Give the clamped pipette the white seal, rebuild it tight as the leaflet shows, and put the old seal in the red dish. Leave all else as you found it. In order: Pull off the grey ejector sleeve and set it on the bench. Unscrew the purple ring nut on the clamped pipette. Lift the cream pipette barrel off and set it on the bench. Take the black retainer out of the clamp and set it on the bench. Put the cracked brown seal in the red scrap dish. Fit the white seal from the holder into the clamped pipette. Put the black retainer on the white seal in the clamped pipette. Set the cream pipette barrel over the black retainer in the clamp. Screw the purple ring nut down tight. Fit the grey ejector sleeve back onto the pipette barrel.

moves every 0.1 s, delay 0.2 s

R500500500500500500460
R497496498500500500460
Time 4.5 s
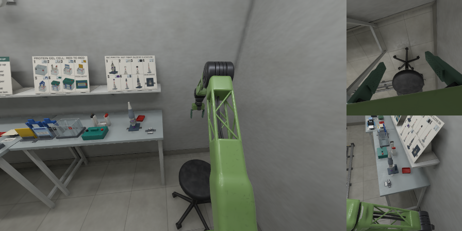C531 R558648492500600500599500511104e552526393

R493489495500500500460
R486477490500500500460
R480466486500500500471
R475458482
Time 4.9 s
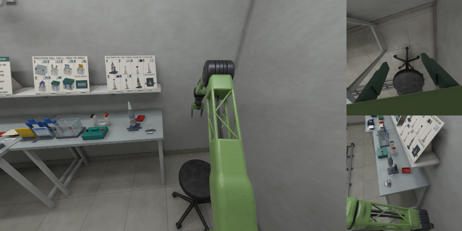C531 R553641489500600500599500511061e550522390

R474456481
R473456481500499500500
R474456481
R474456481
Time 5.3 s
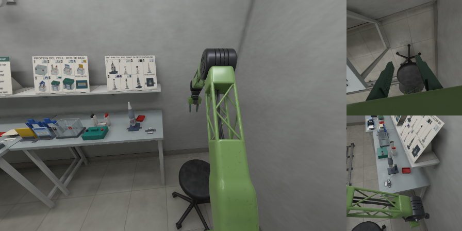C531 R542621481500600501599500512054e544509378

R474456481
R474456481
R473456481499499500500
R474457482
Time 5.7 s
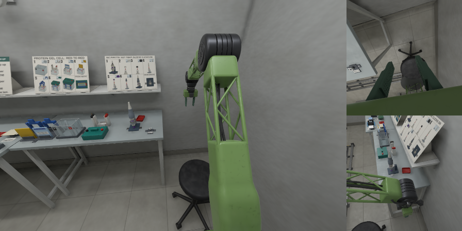C531 R532604474500600501599500512054e538499366

R474458482
R479466485
R486477490
R493488495
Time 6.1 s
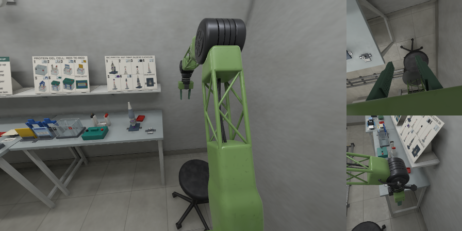C531 R521586466500600500599499512054e534492355

R497495498
hold
hold
hold
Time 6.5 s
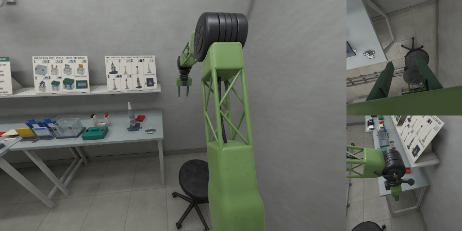C531 R519583464500600500599500512054e533491353

B500505500
B500513500
B500521500
B500529500
B500537500
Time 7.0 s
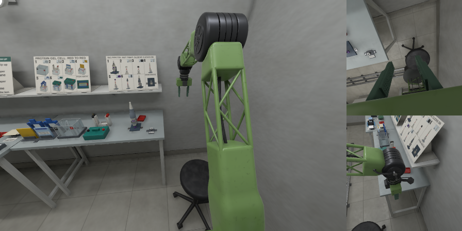C531 R519583464500600500599500512054e533491353

B500544500
B500549500
B500554500
B500558500
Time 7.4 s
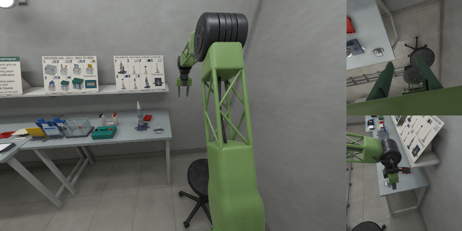C531 R519583464500600500599500512054e533491353

B500562500
B500564500
B500565501
B500565501
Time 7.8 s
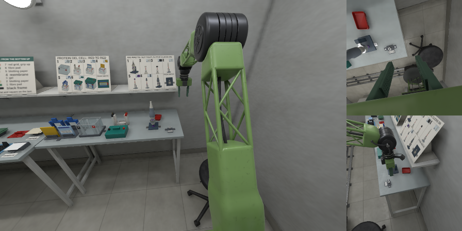C531 R519583464500600500599500512054e537491354

B500564500
B500562500
B500559500
B500554500
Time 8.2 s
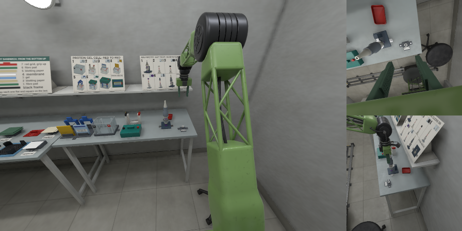C531 R519583464500600500599500512054e533491353

B500549500
B500544500
B500537500
B500530500
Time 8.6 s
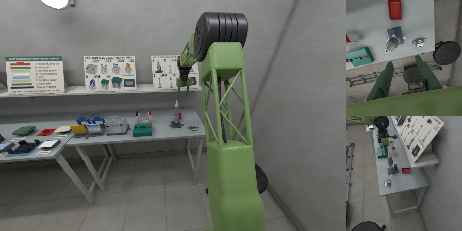C531 R519583464500600500599500512054e533491353

B500522500
B500514500
hold
hold
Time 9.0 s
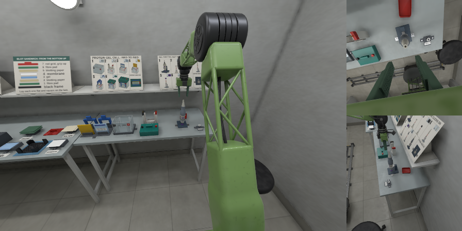C531 R519583464500600500599500512054e533491353

hold
hold
hold
hold
R501505503
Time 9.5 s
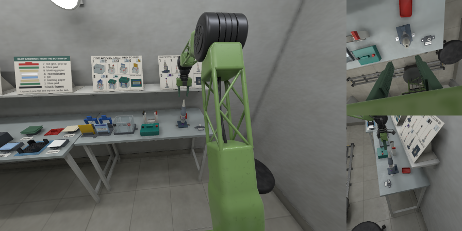C531 R519583464500600500599500512054e533491353

R503511507
R505522512500501500500
R506531515
R505539514500501500500
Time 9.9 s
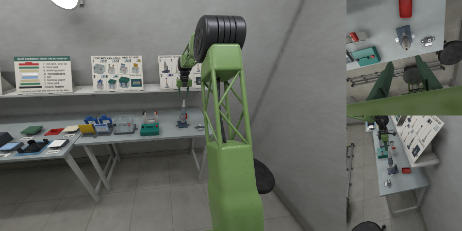C531 R520588467500600500599500512054e533493357

R503541509
R502539504
R501535501
R500525500
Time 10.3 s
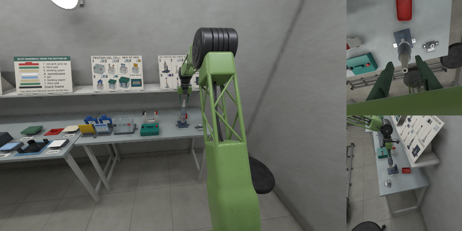C531 R522606471500600500599500511054e533499365

R499516499
R500507499
R500502500
hold
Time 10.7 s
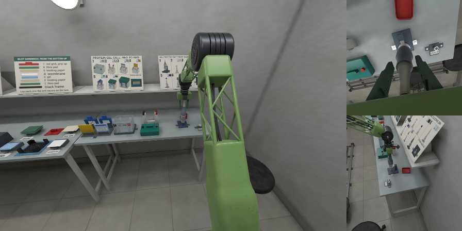C531 R522614471500600500599500511054e533501367

R500500500500500500466
R500500500
hold
hold
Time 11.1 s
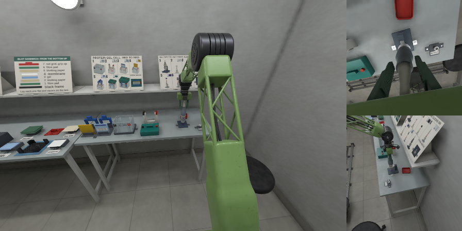C531 R522614471500600500599500511040e533501368

hold
hold
hold
hold
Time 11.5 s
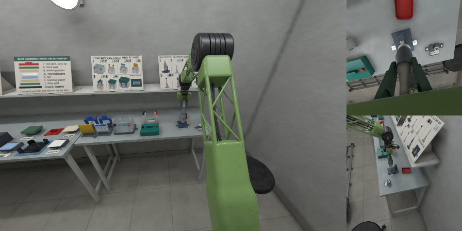C531 R522614471500600500599500511034e533501368

R500496500
R500491500
R500483500
R500478500
R500483500
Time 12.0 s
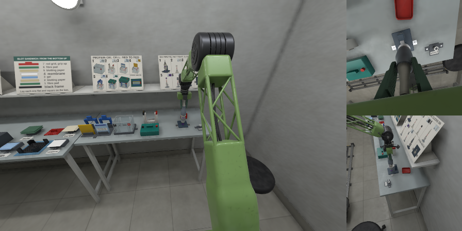C531 R522610471500600500599500511034e533500366

R500486500
R500491500
hold
hold
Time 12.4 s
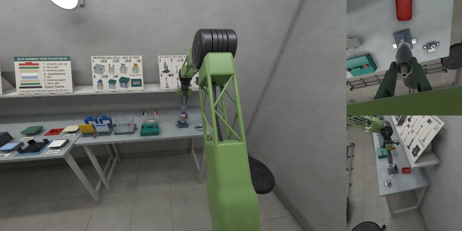C531 R522604471500600500599500511034e533498364

hold
R500493500
R500483500
R500468500
R500458500
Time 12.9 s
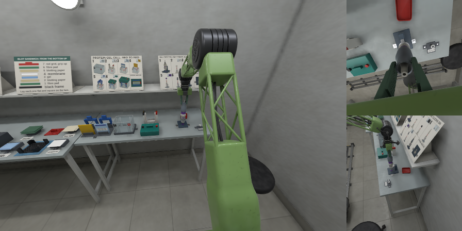C531 R522602471500600500599500511034e534498363

R500451500
R499451500
R495461501
R489472503500499500500
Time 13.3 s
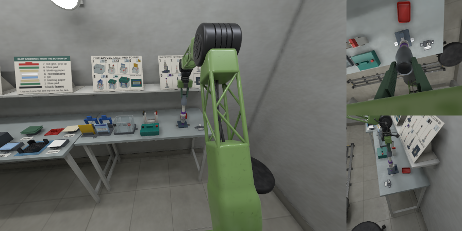C531 R522583472500600500599500511034e534494359

R476488506500497500500
R465502509500495500500
R462519510500495500500
R466532509500496500500
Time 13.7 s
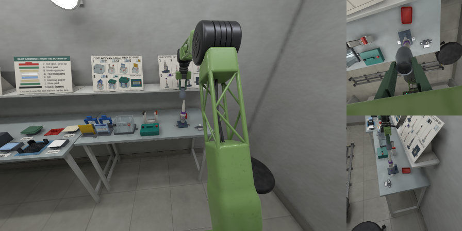C531 R514573473500600500599500514034e529496361

R471540507500497501500
R476545506500497501500
R480546504500497500500
R483547503500498500500
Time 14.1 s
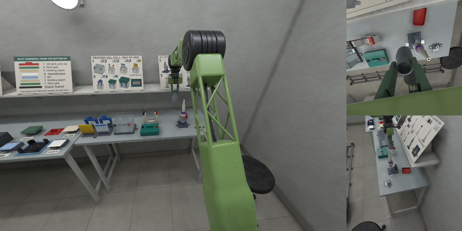C531 R499590477500600500598500521034e522502367

R489550503
R493550502501499500500
R496551501
R498550500
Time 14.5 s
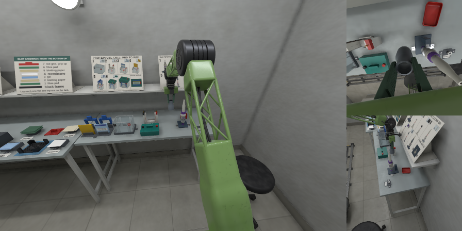C531 R494609478500600500597500522034e518508373

R500550500
R500547500
R500537500
R500527500
